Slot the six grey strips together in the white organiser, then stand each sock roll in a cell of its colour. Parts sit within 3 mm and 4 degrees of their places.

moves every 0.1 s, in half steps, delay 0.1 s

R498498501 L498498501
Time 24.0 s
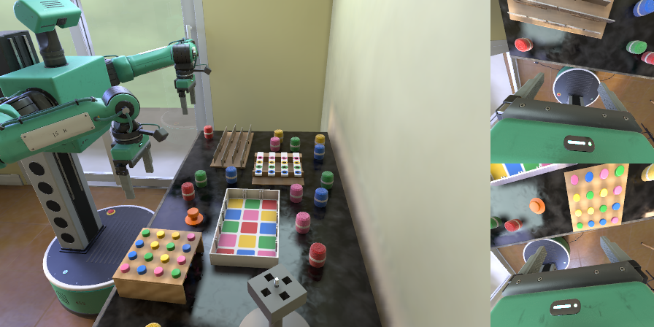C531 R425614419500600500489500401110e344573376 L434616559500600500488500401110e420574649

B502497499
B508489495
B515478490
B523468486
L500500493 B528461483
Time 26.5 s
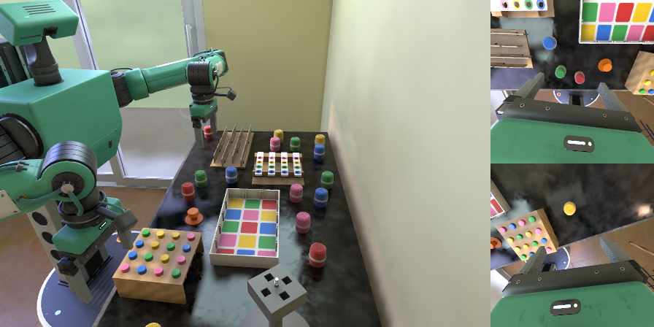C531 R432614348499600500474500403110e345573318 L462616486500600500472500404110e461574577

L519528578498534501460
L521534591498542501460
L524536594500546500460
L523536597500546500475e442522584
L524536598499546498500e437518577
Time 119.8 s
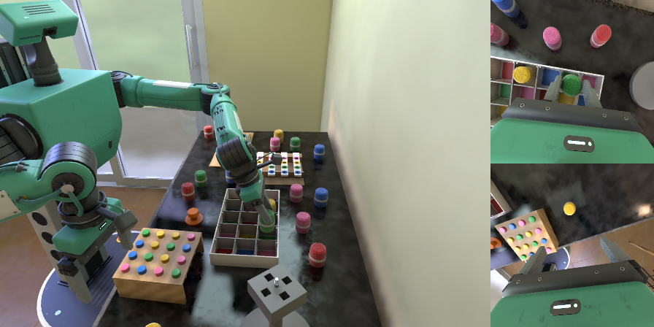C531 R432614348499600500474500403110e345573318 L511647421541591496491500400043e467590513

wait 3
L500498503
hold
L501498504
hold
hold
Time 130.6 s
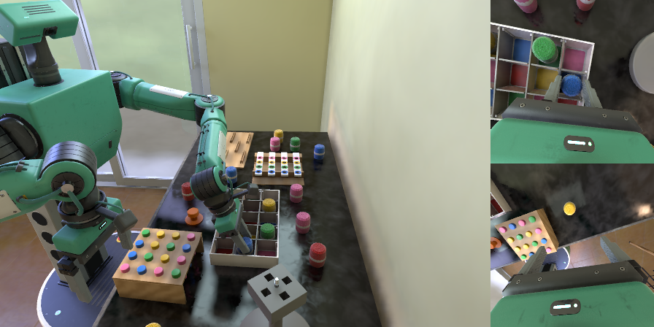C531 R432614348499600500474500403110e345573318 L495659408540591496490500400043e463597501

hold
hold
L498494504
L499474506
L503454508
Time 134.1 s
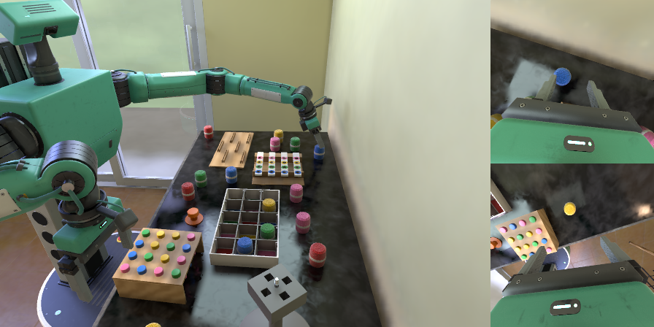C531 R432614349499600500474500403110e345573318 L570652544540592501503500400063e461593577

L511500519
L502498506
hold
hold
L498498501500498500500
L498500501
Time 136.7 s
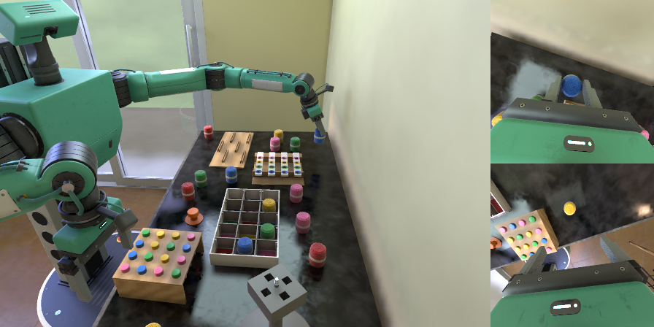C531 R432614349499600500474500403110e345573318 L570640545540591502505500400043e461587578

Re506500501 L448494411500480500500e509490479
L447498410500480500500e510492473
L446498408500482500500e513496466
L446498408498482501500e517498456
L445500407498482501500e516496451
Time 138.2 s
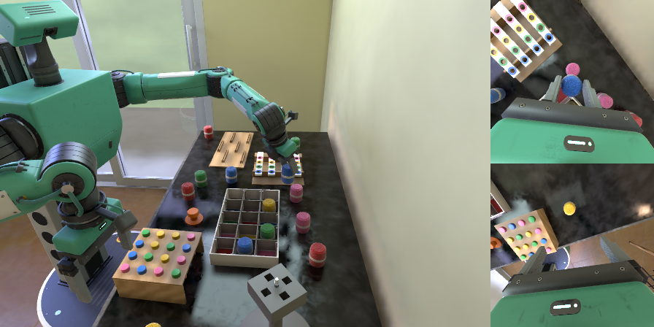C531 R432615348499600500474500403110e345573318 L529637468533591524558500418043e470584538

L447512410500488500500e490510408
L449512416499486498500e487506413
L453512421499486498500
L464512440500490500500
L476508463498494501500
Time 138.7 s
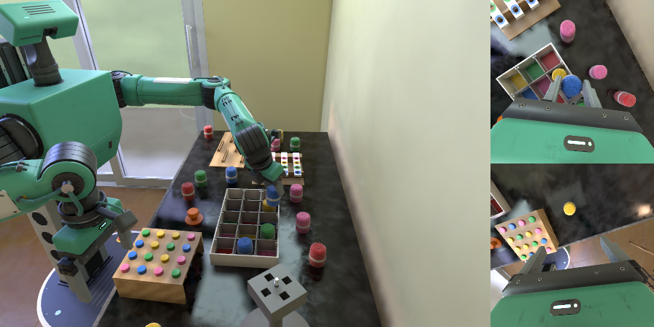C531 R432614348499600500474500403110e345573318 L515641443530591528568500427043e467586515

L487502482497496500500
hold
L498498501
hold
hold
hold
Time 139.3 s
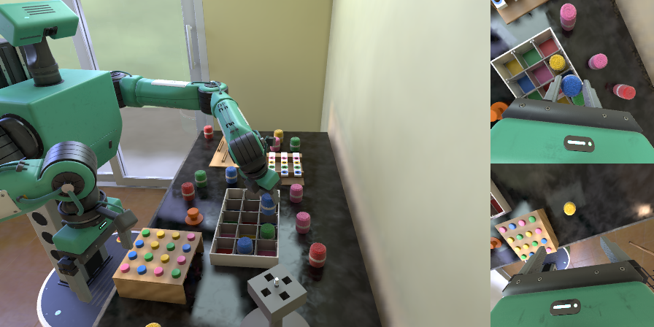C531 R432614348499600500474500403110e345573318 L512642437529591528570500429043e466588509

L497522507
L495548511
L496564508e499530498
L500564503
L498550501500500500500
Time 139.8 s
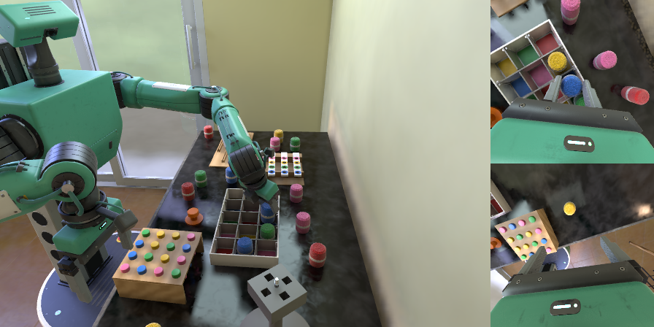C531 R432614348499600500474500403110e345573318 L512651438529591528570500429043e466592510

L498532501
L498514501
hold
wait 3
L497500502
hold
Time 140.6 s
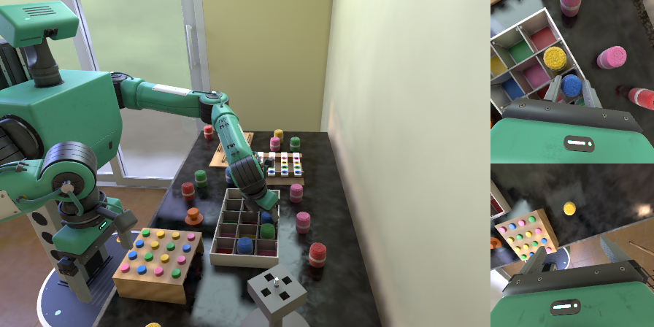C531 R432614348499600500474500403110e345574318 L512660438529591529570500429043e466596509

hold
L497500502501500502510
hold
hold
hold
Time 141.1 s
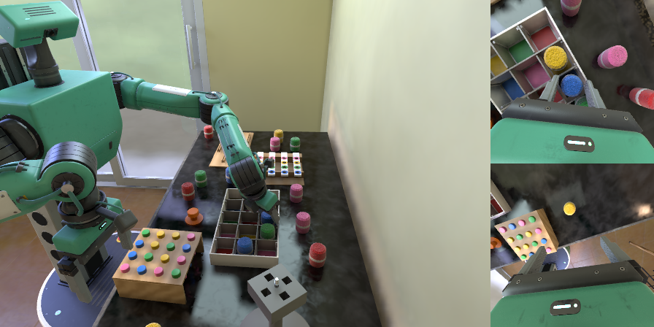C531 R432614348499600500474500403110e345574318 L511660438529591529570500429053e466597509

L500486503
L501466502
L506456501498504501510
L511462502498510501500
L520476500500522503500
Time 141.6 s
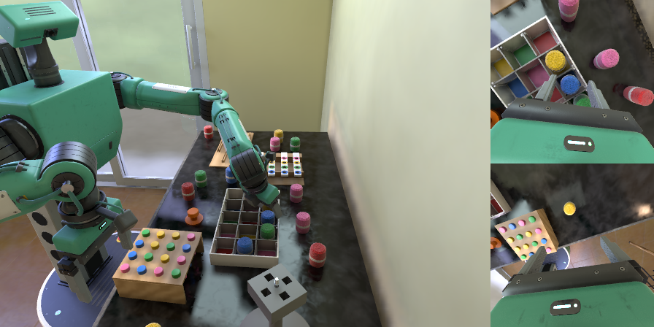C531 R432614348499600500474500403110e345573318 L513653438529592528569500427063e466594510

L529490499498536504500
L536498496498544504500e503496510
L539500496499548506500e501496509
L541500495497550507500e504498505
L541504495497550507500
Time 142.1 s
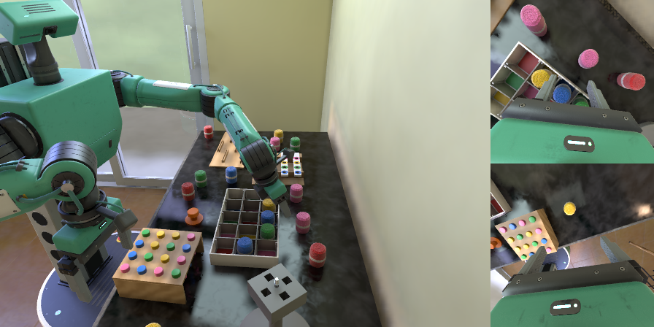C531 R432614348499600500474500403110e345572318 L522652437533593515537502407063e467591513

L541500495497550507500
L541498495497548507500
L538500497499546506500
L535502497498544504500
L529502496498538504500
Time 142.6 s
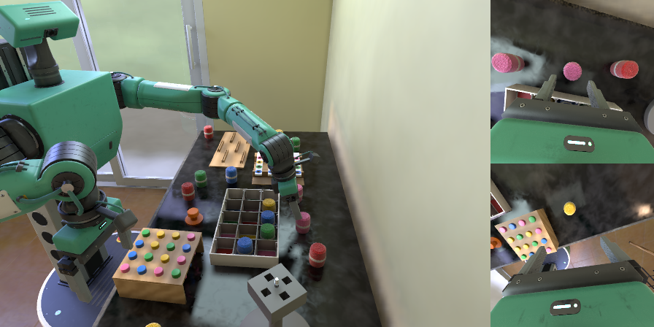C531 R432614348499600500474500403110e345574318 L532653435530595500496502400063e467593514

L522500499500528503500
L510498500498516501500
L503496500500506500500
L500496503500502500500
Le499494491
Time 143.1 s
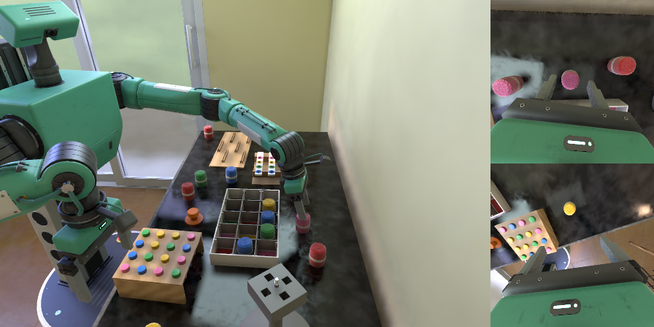C531 R432614348499600500474500403110e345574318 L538653435526596493473500404063e467595512

hold
hold
L497500502
L498508501
L501524504
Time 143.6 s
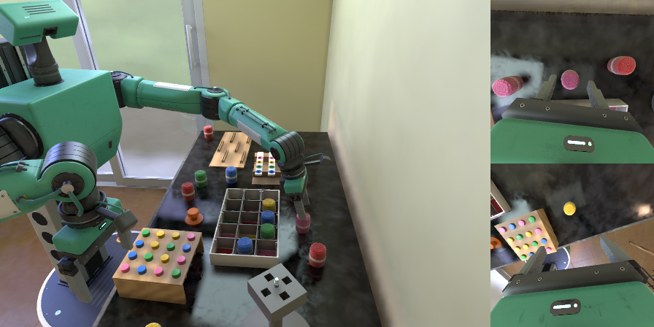C531 R432614348499600500474500403110e345573318 L538654435526596493473500404063e467594512

L501532504
L501534504
L499524506500500500475
hold
L498500504
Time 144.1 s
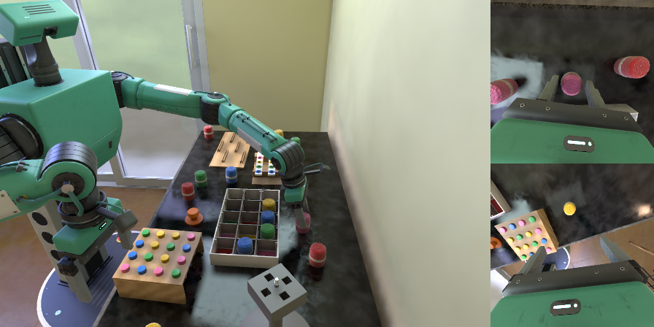C531 R432614348499600500474500403110e345573318 L538661435526596493473500404044e466598511

L498498501
L498484501
L498460501
L498436504
L497422502
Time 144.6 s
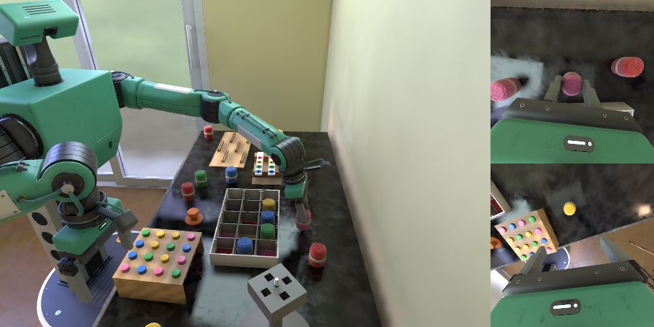C531 R432614348499600500474500403110e345573318 L538656435526596493473500404042e466596512

L488424494500504500500e501460494
L473434480500512500500e500464493
L454454464500524500500e498478494
L436478445500538500500
L428494434500544500500
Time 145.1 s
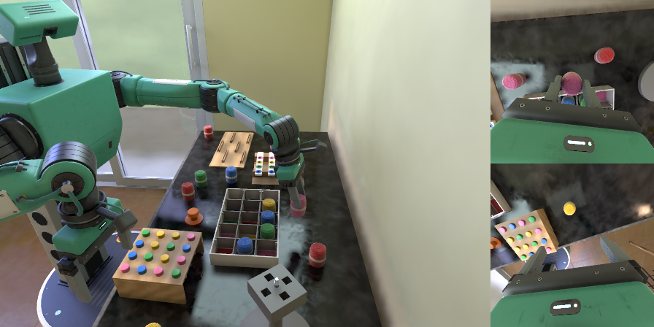C531 R432614348499600500474500403110e345573318 L533640430526596490464500407042e467587513

L426500435500546500500
L428504438500544500500
L433510442500538500500e489508468
L442512451498528501500
L457510464498520501500
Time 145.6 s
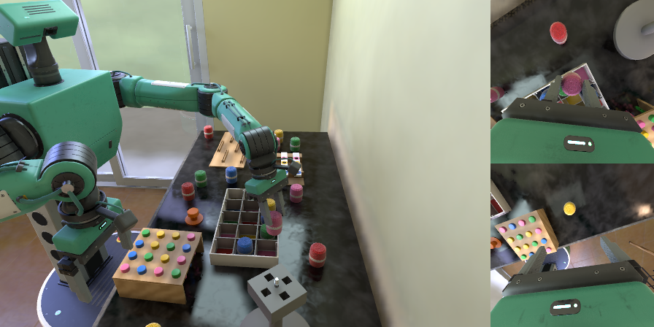C531 R432614348499600500474500403110e345573318 L513641411520596481428500430042e465589507

L473506480500512500500
L489502495
hold
hold
L500496503
hold
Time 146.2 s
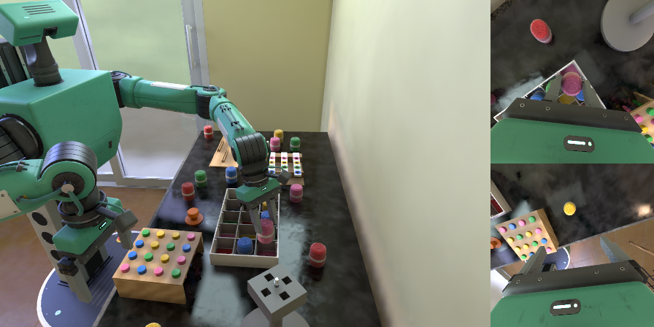C531 R432614348499600500474500403110e345573318 L508643407518596479423500436042e464590504

hold
L500496503
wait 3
L499522498
L501548494
L500564497
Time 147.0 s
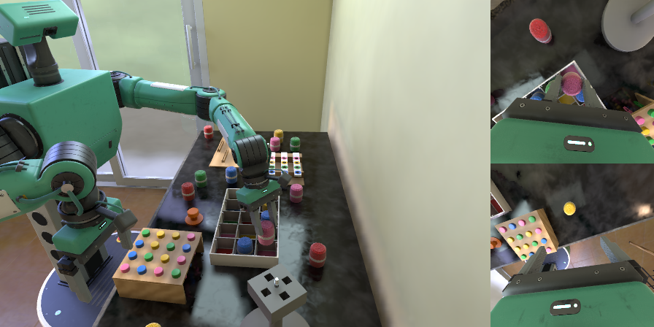C531 R432614348499600500474500403110e345573318 L509646406518596479423500436042e464591504

L500564500
L500550503e494524492
L498534504
L498514504
hold
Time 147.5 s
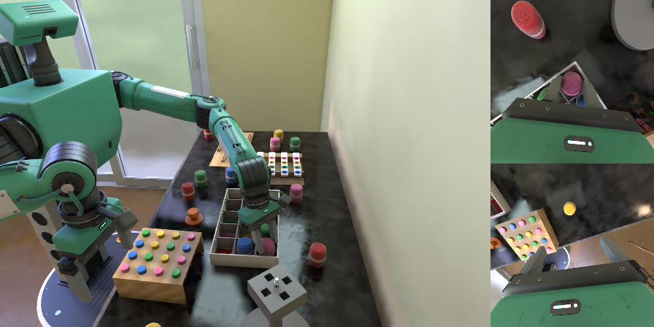C531 R432614348499600500474500403110e345573318 L509660406518596479423500436042e463598502

hold
L498498501500500500511
hold
hold
hold
L501484504
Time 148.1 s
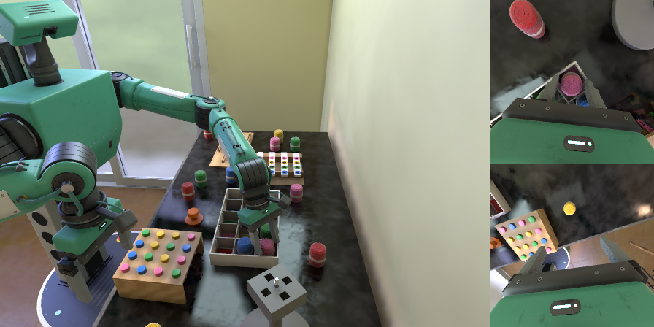C531 R432614348499600500474500403110e345573318 L509660406518596479423500436053e463599502

L500464507
L503452515500500500510
L509452526
L516462543501502502500
L526478563506500505500
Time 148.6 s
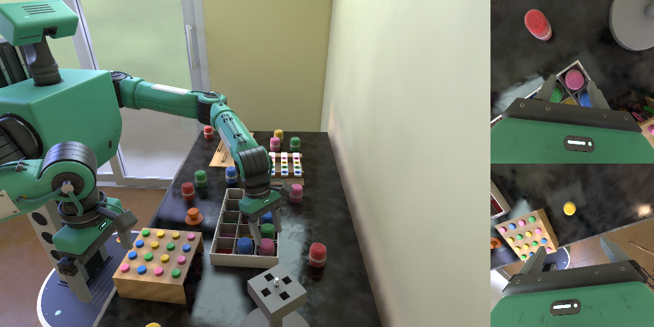C531 R432614348499600500474500403110e345573318 L510652409518596479423500436063e464595506

L532490578509500509500e511492539
L536496590509500509500e514492544
L540498597510500507500e511496549
L541498598510500507500e508500549
L540500597509500509500e507496544
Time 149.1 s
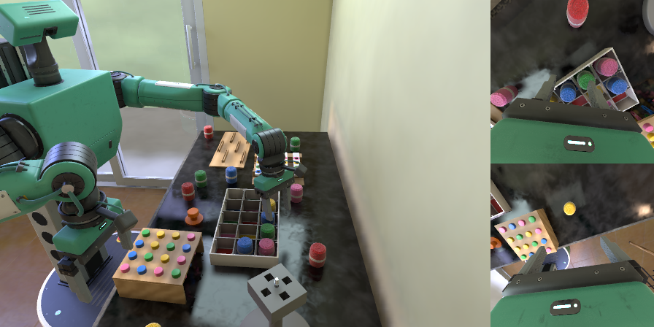C531 R432615348499600500474500403110e345573318 L519649430511598486423500436063e468593519

L539502598510500507500
L539504598510500507500
L539508595510500507500
L540512592507500507500
L536512587506500505500
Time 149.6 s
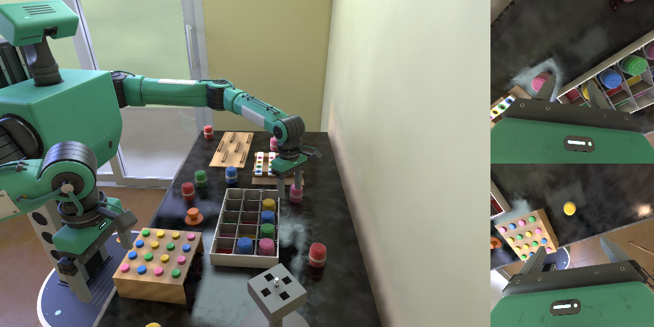C531 R432614348499600500474500403110e345573318 L530650457504600495423500436063e470592532

L528512573505500504500e503498518
L520510552504500502500e500498510
L512504531503498500500
L504502512
hold
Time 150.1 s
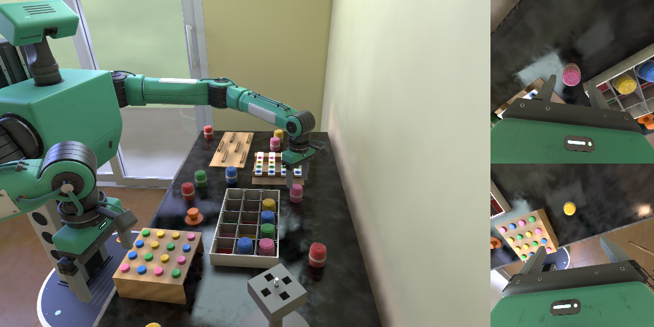C531 R432614348499600500474500403110e345573318 L537654473500600499423500436063e470593538

L497498502
hold
hold
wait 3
L498500501
hold
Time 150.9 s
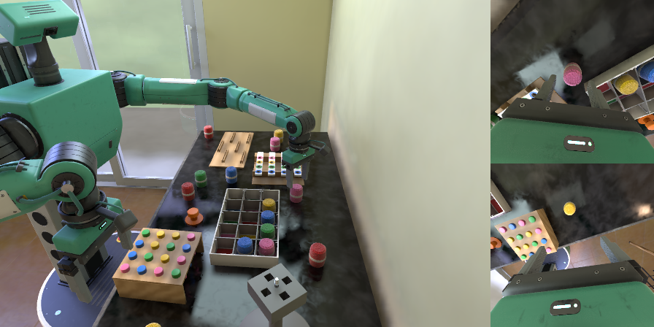C531 R432614348499600500474500403110e345573318 L537654474500600500423500436063e470593538

hold
hold
L498514501
L498530501
L498536501
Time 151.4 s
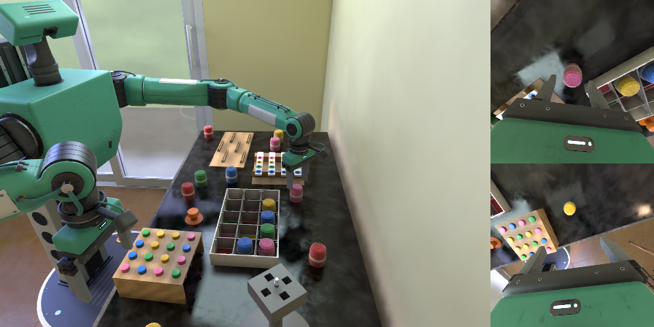C531 R432614348499600500474500403110e345573318 L537656474500600500423500436063e470594538

L498530501
L498516501
hold
hold
L498498501500500500475
hold
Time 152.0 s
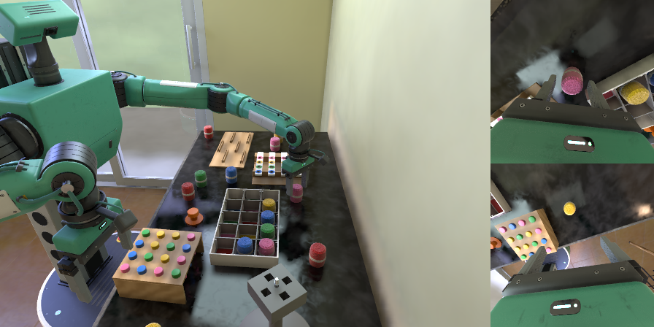C531 R432614348499600500474500403110e345573318 L537662473500600500423500436063e469597537

hold
L498498504
L498494504
L498472504500500500495
L498444501
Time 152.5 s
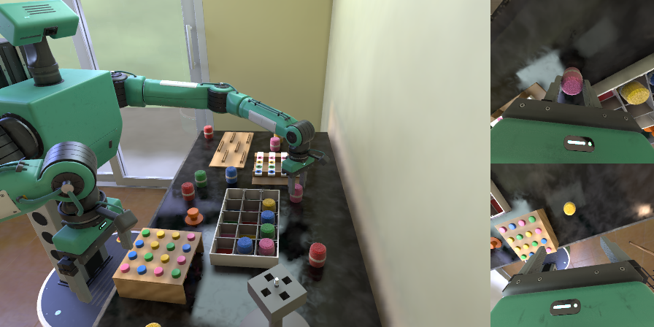C531 R432614348499600500474500403110e345573318 L537662474500600500423500436042e469597537

L496424501
L492416499e502458499
L477422485e502460496
L458440469e501472494
L438466451e500486490
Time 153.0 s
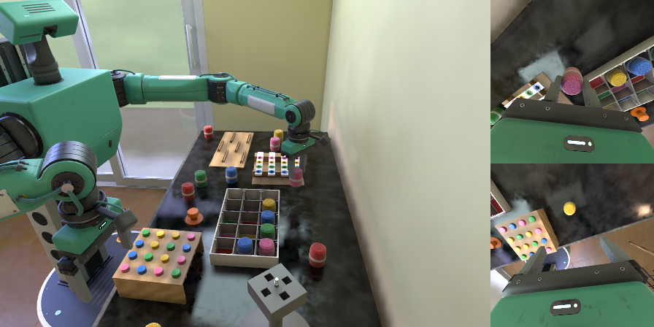C531 R432614348499600500474500403110e345573318 L536645473500600500424500436042e470588538

L424484439
L415498433
L415500433
L416500435
L416500435501502502500e499500461
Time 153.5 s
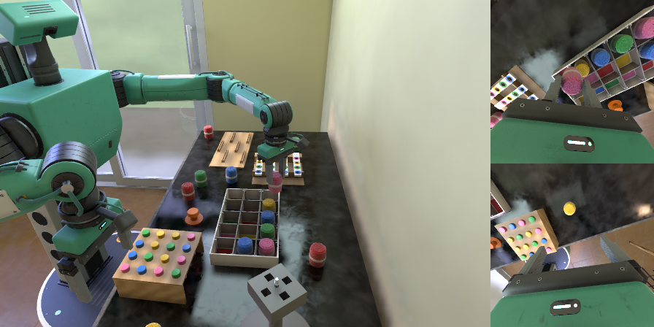C531 R432614348499600500474500403110e345573318 L515638455501600500423500436042e470586536

L415498433e497496455
L415498433e496500454
L415498433e494502450
L419502435e493504449
L426518442
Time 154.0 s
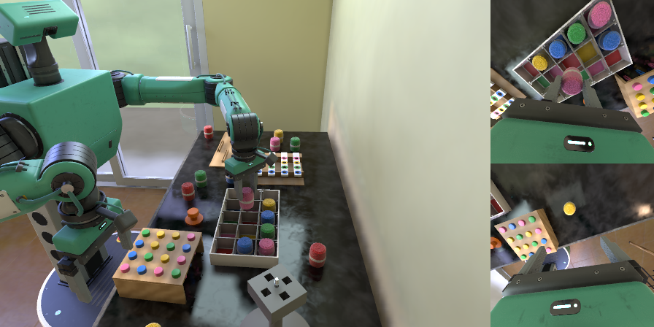C531 R432614348499600500474500403110e345573318 L495639437500600501423501436042e469586524

L439538453
L466544473
L486538491
L496522501
hold
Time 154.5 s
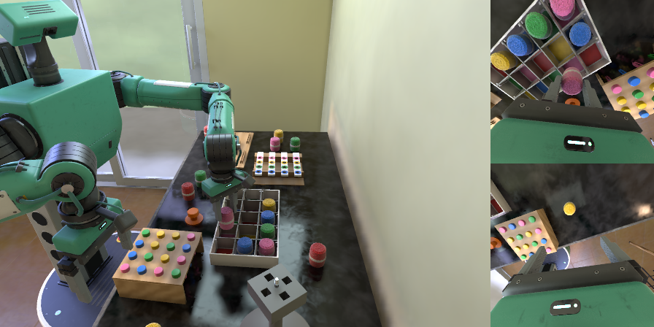C531 R432614348499600500474500403110e345573318 L480647424500600501423500436042e467591516

hold
hold
L500516500
L500536500
L498546501
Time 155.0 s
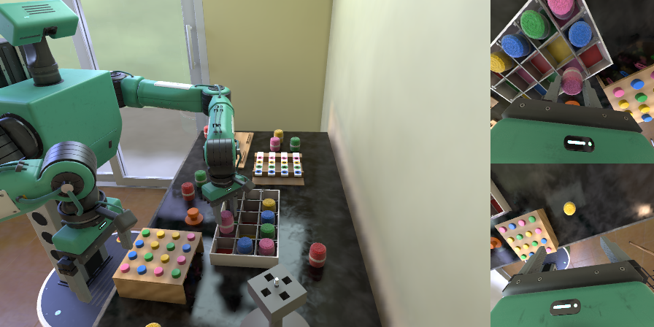C531 R432614348499600500474500403110e345573318 L480651424500600500423500436042e467593515

L498542501e497518492
L497530500
L498518501
L500508503
L500502503
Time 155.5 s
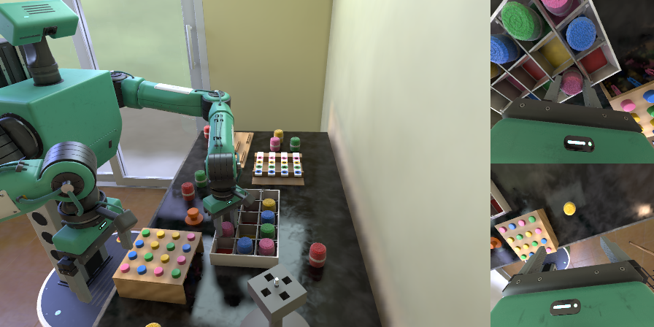C531 R432614348499600500474500403110e345573318 L480660424500600501423500436042e467597514

hold
hold
L500498503500500500511
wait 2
L498498501
L500486503
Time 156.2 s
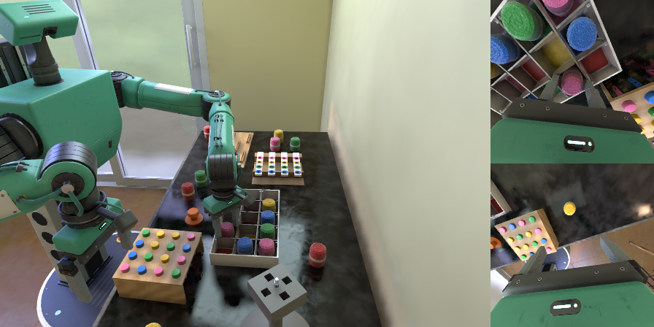C531 R432614348499600500474500403110e345573318 L480661424500600500423500436053e467598515

L501464504
L505450514
L509450526
L518460542500500500510
L528474559
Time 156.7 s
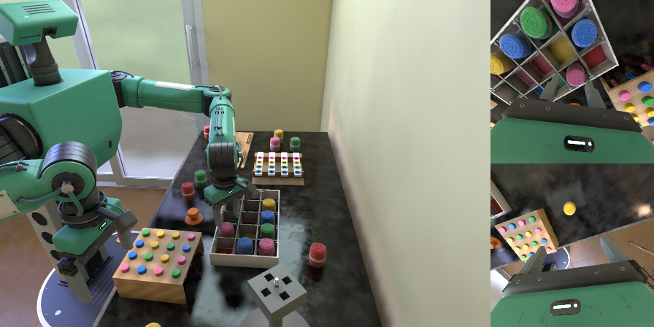C531 R432614348499600500474500403110e345573318 L481652426500600500423500436053e468594518

L534486574e510492565
L542494588e508496576
L546498595e504500584
L546500598e501498580
L545500596e498498576
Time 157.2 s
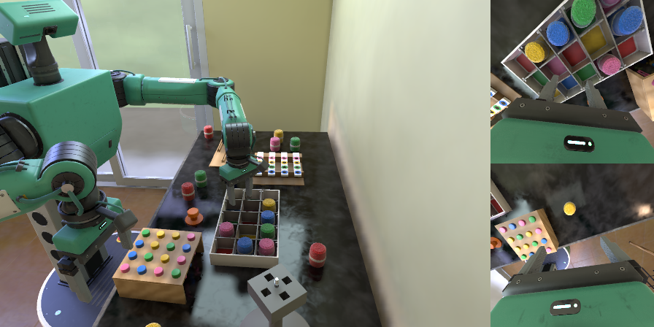C531 R432614348499600500474500403110e345572318 L491648447500600500423500436064e470591537

L546498598500500500500e493500579
L546496598e491500573
L546498595e487500571
L547500596e487500564
L547498596500500500500e484498563
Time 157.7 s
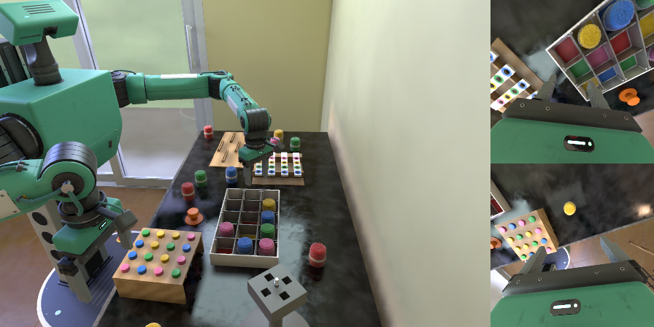C531 R432615348499600500474500403110e345573318 L504648474500600500423500436063e468591559

L546498598
L546496598
L547498596
L546500595e483498542
L546502595e482494540
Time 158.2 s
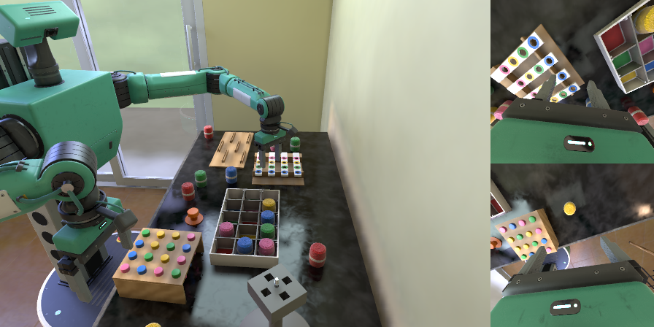C531 R432614348499600500474500403110e345573318 L515648498500600500423500436063e462591576

L545502596
L546502595
L547502596
L546506598
L545508596e494502512
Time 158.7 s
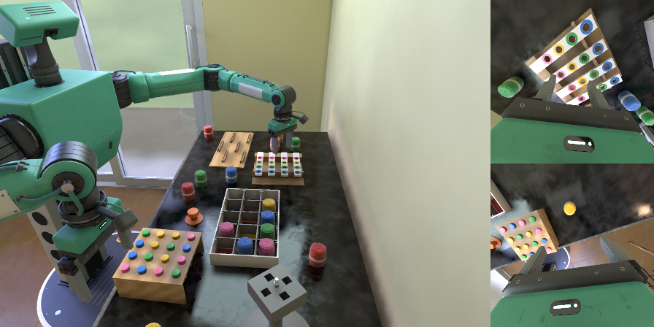C531 R432614348499600500474500403110e345573318 L528649524500600500423500436063e457591586

L545508593e496498508
L547508596e498500501
L545508593e499506496
Re506498501 L543508587e507502485
L534512571
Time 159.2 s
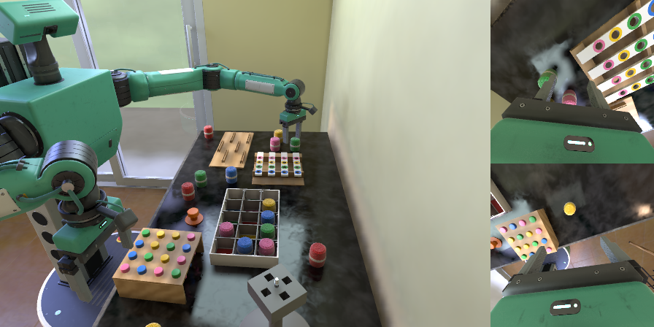C531 R432614348499600500474500403110e345572318 L542652554499600500423500436063e456591588

L526504550
L516500533
L503500515
hold
hold
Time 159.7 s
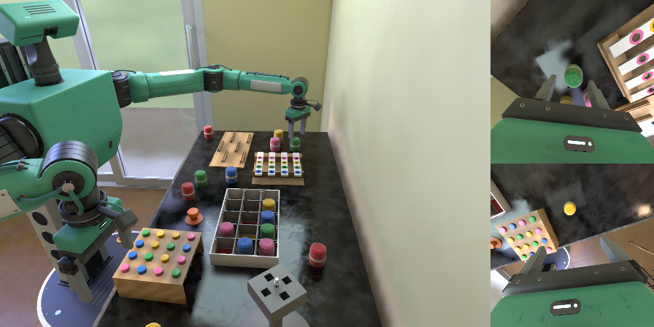C531 R432614349499600500474500403110e345573318 L548654566499600500423500436063e457592586

hold
hold
L497498500499500498500
L499498498
hold
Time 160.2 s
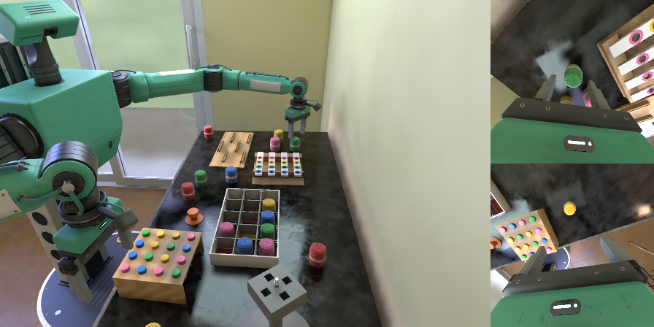C531 R432614349499600500474500403110e345573318 L547654566500600500423500436063e457592586

hold
L497498500
hold
L496500501
L496514501
L493530500
L493534500
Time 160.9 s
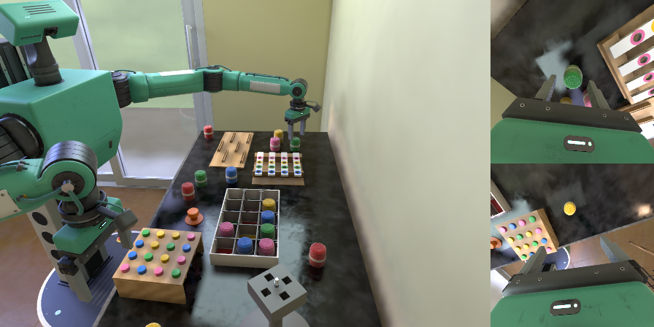C531 R432614349499600500474500403110e345573318 L547656566500600500423500436063e457593586

L494528502
L496514501
hold
hold
L498498501500500500475
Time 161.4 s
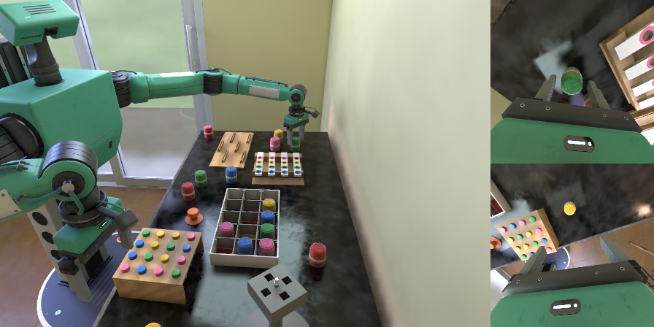C531 R432614349499600500474500403110e345573318 L546662566500600500423500436063e456596587

hold
hold
hold
L497484500
L497458500500500500495
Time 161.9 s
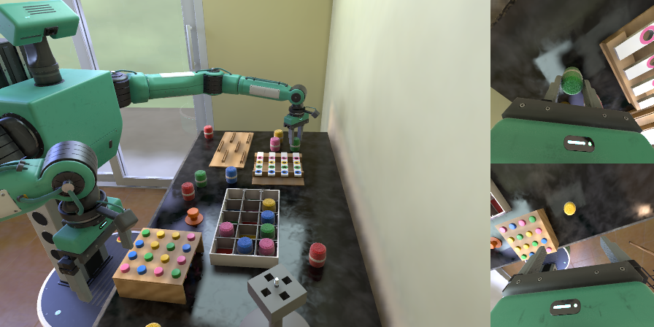C531 R432614349499600500474500403110e345573318 L546661566500600500423500436042e456596587

L495432496
L490422490e500466503
L482430468e498468504
L469450443e501476504
L458474422
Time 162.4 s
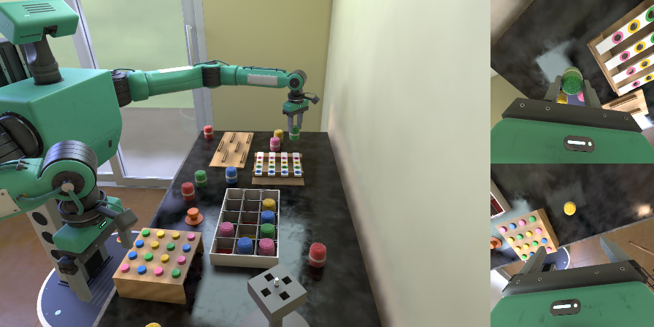C531 R432614349499600500474500403110e345573318 L544645561500600500423500436042e456589589

L452486409
L450496407
L449500406
L451500405e512500479
L451498405e514496475
